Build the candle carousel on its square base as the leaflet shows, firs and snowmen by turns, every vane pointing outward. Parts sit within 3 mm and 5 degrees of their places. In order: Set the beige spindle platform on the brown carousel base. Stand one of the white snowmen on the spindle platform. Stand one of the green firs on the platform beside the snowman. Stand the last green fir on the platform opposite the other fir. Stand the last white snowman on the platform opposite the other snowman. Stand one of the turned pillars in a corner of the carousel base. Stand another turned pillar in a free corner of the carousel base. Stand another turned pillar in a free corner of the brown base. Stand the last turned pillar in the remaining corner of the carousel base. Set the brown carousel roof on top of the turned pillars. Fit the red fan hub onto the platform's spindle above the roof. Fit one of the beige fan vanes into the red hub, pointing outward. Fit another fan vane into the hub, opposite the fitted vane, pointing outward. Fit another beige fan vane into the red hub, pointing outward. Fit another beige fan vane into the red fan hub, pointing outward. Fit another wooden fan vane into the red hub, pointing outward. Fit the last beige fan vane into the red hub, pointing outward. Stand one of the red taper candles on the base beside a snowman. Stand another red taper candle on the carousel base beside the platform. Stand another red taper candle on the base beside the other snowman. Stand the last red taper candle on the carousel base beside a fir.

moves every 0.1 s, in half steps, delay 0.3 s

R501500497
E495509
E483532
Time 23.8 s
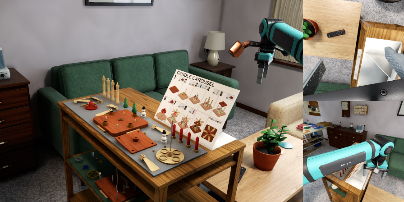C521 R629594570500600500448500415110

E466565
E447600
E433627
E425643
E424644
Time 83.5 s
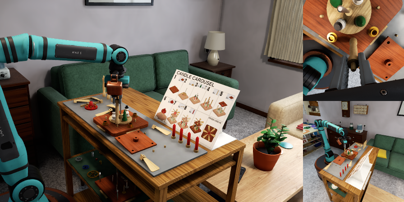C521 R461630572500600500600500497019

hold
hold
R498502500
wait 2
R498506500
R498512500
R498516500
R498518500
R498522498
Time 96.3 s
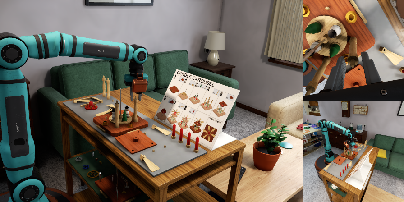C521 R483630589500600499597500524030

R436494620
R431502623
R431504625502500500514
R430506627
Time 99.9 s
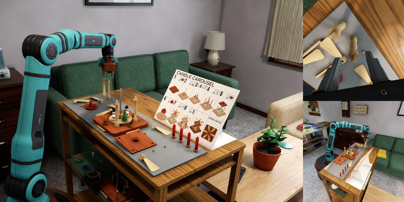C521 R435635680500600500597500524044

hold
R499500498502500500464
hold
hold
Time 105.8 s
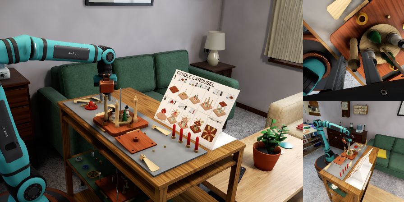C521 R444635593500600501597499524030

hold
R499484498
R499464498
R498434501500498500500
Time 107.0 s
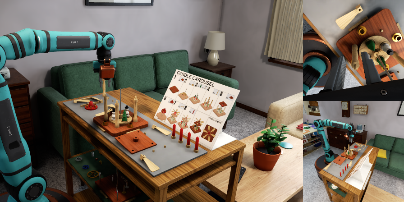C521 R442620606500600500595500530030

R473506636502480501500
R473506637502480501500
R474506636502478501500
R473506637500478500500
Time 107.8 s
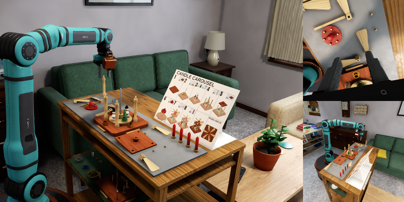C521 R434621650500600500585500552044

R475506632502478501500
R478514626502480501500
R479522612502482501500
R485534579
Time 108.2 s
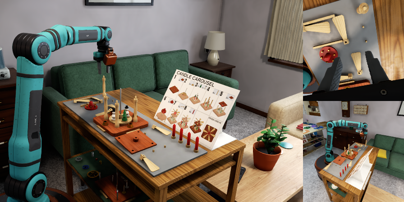C521 R430622673500600499579500561044

R491540546503492500500
R495532517
hold
R499506499500500500500
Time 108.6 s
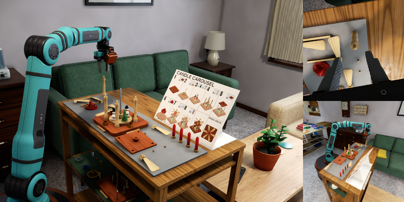C521 R427626690500600499573501569044

hold
hold
hold
hold
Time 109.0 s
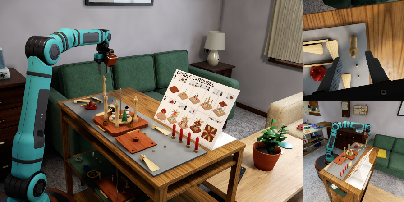C521 R426629691500600500572500569044

hold
R501498496
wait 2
R501514496
R500532494
R500552494
R500560494
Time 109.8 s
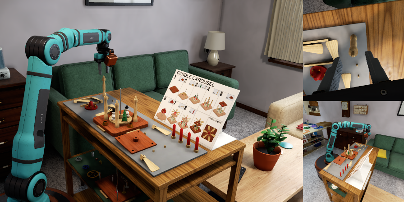C521 R427629691500600500572500569044

R500554497
R500540497
R500522497
hold
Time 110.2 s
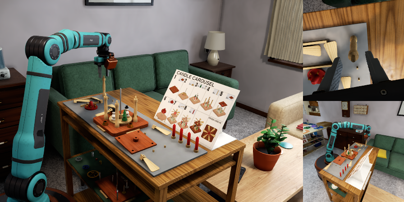C521 R427635691500600500572500569044

R500504497
R500502497501502499464
hold
hold
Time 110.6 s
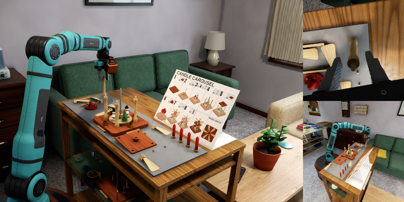C521 R427640691500600500572500569044

hold
hold
hold
R500480497
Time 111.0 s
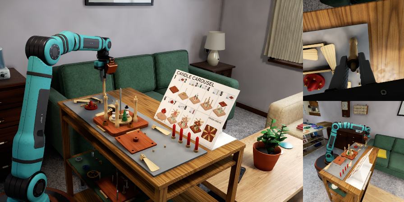C521 R427640691500600500573500569019

R501460493
R511436474
R524430448
R540442414
R553460388
R560480372
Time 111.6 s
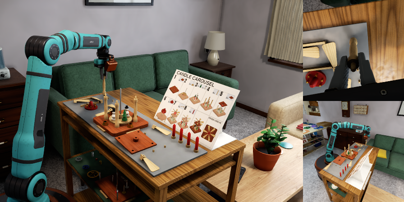C521 R427636690501600500573500569019

R564488365
R564490365499500501500
R564490365
R564490365
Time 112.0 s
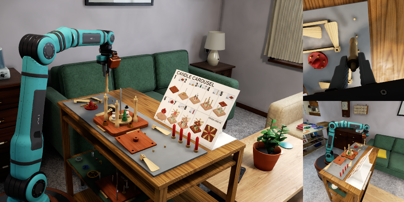C521 R435628675500600501573499569019

R564490365
R565490364
R565490364
R565490364499498499500
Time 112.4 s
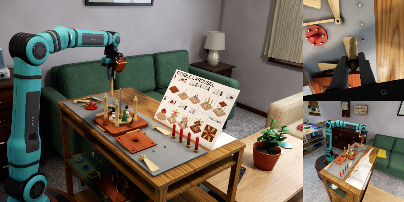C521 R445626654499600500573500569019

R564492365
R562498371
R555506381
R541522411
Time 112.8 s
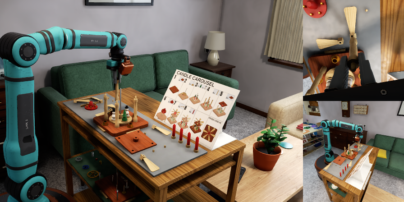C521 R456625632499600500573500569019

R524536446
R511536477
R504526493
R500514497
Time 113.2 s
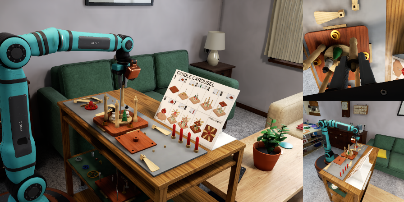C521 R465625613499600500572500569019

hold
hold
hold
hold
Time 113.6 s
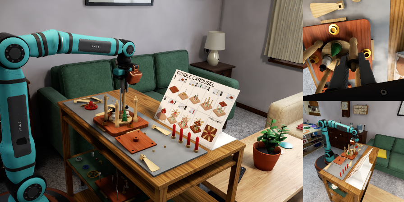C521 R466630610500600500572501569019

hold
hold
R497502500
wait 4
R500506500
R500510500
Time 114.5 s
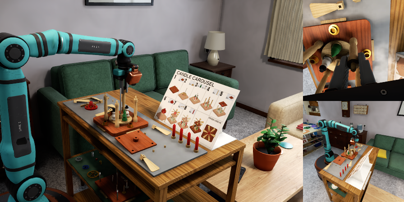C521 R466630610500600500572500569019

R500516500
R499518499
R500524497
R500526497
R499522499
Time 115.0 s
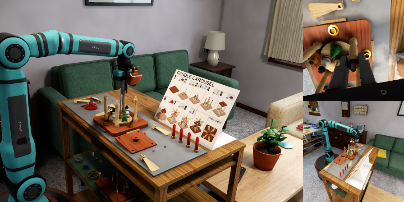C521 R466631611500600500572500569019

R499512499
hold
hold
R499504499500500500511
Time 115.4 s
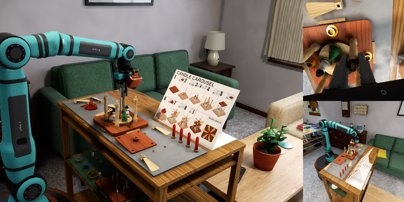C521 R466635611500600500572501569019

hold
hold
hold
hold
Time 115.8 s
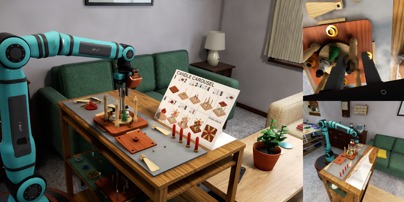C521 R466635611500600500572500569030

hold
hold
hold
hold
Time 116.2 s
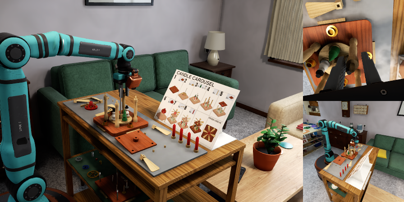C521 R466635610500600500572500569030

hold
R499484499
R499464499
R500434497
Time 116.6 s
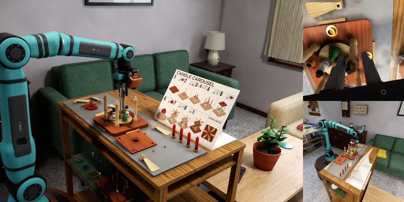C521 R466635610500600500572500569030

R504416493
R523422470501494501500
R547440443504490501500
R565468416506486503500
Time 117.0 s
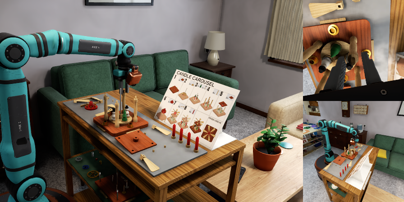C521 R466629610500600500572500569030

R570488397507484501500
R555506384508484503500
R538520376508486503520
R523534371505488503500
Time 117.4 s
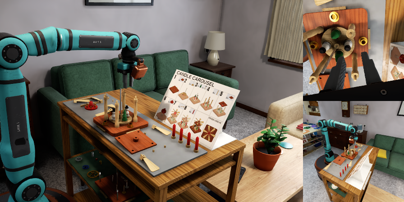C521 R474619602499600502568499573030

R514544371503488500500
R512554375500488500500
R512564379500488500500
R515572384500488500500
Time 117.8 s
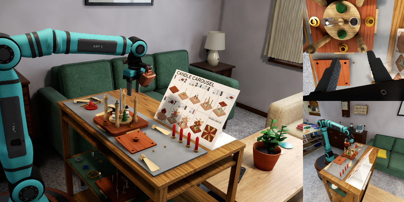C521 R480622582496600506562497578050

R516580387501486502500
R518584390501486502500
R519588396503486501500
R515588409503488501500
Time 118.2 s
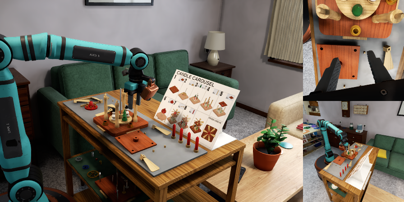C521 R483632563495600507557497582050

R512586424503490501500
R505578450
R502564471
R499542489
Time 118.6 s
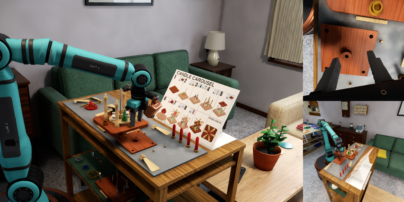C521 R486646547494599509550495586050

hold
hold
hold
hold
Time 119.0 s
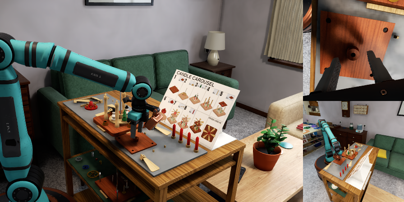C521 R487656542493599509549495587050

hold
R497516502498498501500
R497532502
R495540503
R496536502
R496524500
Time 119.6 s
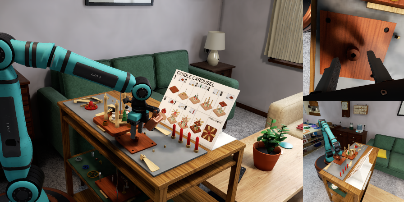C521 R487656542493599509549496587050

hold
hold
R498502501499500498461
hold
